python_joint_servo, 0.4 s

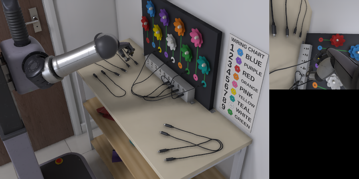R joints 117 31 58 118 -135 -65 54, 531 -41 139, 41 -46 -79, 79 62 5, 13, tips 14 22 90, 15 57 92, 5 36 62, -8 34 56. Torso joints 725. Base. Camera -91 -1270 1013, 36 70 -62, 87 -49 -6
arm.servo_j([2.046, 0.539, 1.012, 2.057, -2.356, -1.140, 0.937])
arm.gripper.move(0.013)
arm.move_thumb(0.014, 0.022, 0.090)
arm.move_index(0.015, 0.057, 0.092)
arm.move_middle(0.005, 0.036, 0.062)
arm.move_ring(-0.008, 0.034, 0.056)
torso.move(0.725)
base.move(0.000, 0.000, 0.000)

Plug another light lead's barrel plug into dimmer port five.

arm.servo_j([1.882, 0.050, 1.106, 1.651, -2.169, -1.488, 1.187])
arm.gripper.move(0.012)
arm.move_middle(0.005, 0.036, 0.063)
torso.move(0.723)
